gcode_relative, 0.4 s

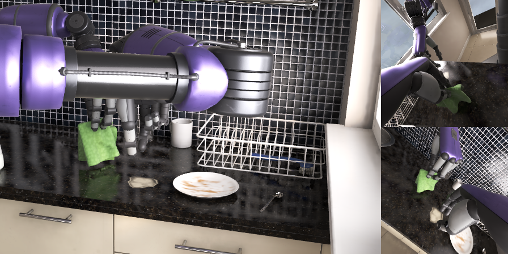R 630 143 137, 1 0 -100, 63 78 0, 34, tips 26 52 218, 41 112 220, 11 112 219, -17 70 116, -37 69 104. L 611 378 152, 1 -4 -100, -10 99 -4, 1, tips 26 -64 218, 42 -90 220, 11 -93 219, -18 -75 98, -39 -73 89. Camera -12 -1170 614, 52 81 -27, 85 -53 4

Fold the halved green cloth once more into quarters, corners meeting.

T2 G91 G1 X5.8 Y26.3 Z-25.4 A1.7 B0.2 C0.0 S0.0
T2 M100 (middle) 0.0 1.7 0.2
